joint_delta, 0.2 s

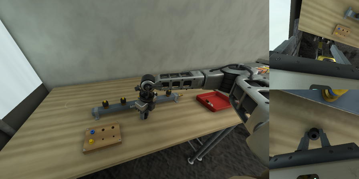R joints 90 49 -100 110 -94 80 -142, 413 -197 15, 0 0 -100, 40 -92 0, 31. L joints -17 137 43 86 135 -106 28, 380 299 373, 0 0 -100, 0 -100 0, 110. Torso joints 375. Base. Head -20 34. Camera 123 -30 416, 77 -28 -57, -34 -94 0

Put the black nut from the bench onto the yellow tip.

R508502505503509509495491 B500500500
